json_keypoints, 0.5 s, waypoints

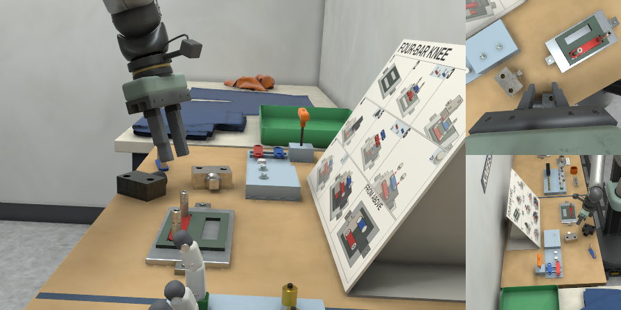R 347 -353 79, -14 -29 -95, -90 43 0, 34. Camera -444 -470 282, 97 3 -25, 4 -100 4
{"arm": {"points": [364.2, -317.5, 192.3, 371.5, -364.5, 78.8, 322.6, -341.0, 78.9]}}

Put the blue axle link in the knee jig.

{"arm": {"points": [505.0, -270.4, 198.0, 537.3, -302.2, 83.7, 483.6, -309.9, 83.5]}}
